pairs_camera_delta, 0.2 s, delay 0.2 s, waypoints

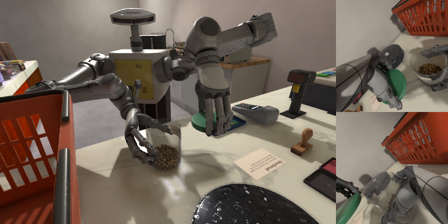R -14 80 462, 88 45 -18, -39 42 -82, 104, tips 9 -11 132, 25 110 135, 7 111 135, -11 110 131. L 102 23 454, 3 90 44, -14 -43 89, 89, tips 10 5 134, 25 -99 136, 6 -103 135, -11 -101 132. Camera 349, -3 -90 -44

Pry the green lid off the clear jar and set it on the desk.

R: position x=-20 y=-10 z=+5 rotation rx=+0.3 ry=-0.1 rz=+0.6 thumb thumb_x=+0 thumb_y=-6 thumb_z=-3 index index_x=+0 index_y=+9 index_z=-4 middle middle_x=+0 middle_y=+8 middle_z=-3 ring ring_x=+0 ring_y=+10 ring_z=-3 | L: position x=+17 y=+73 z=+38 rotation rx=-0.1 ry=+0.5 rz=-0.1 grip=-14 thumb thumb_x=+0 thumb_y=-35 thumb_z=+2 index index_x=-1 index_y=+17 index_z=+0 middle middle_x=+0 middle_y=+13 middle_z=+0 ring ring_x=+0 ring_y=+4 ring_z=+0
